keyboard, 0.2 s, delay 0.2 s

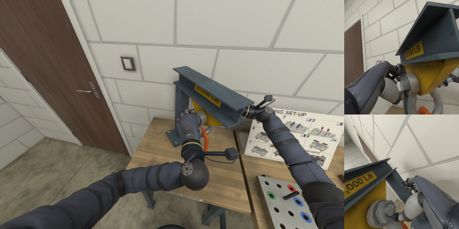R 201 333 449, -96 19 -20, -25 -23 94, 77, tips 9 2 124, 21 94 126, 4 94 125, -12 95 121, -28 94 107. L 93 317 344, 30 50 81, 35 73 -58, 33, tips 14 -22 124, 21 -71 126, 3 -70 125, -13 -65 122, -27 -67 109. Base. Camera 645, 0 64 76, 100 0 0

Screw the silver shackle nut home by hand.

R> d1 r12 s3 z8 thumb 2 1 0 L> x15
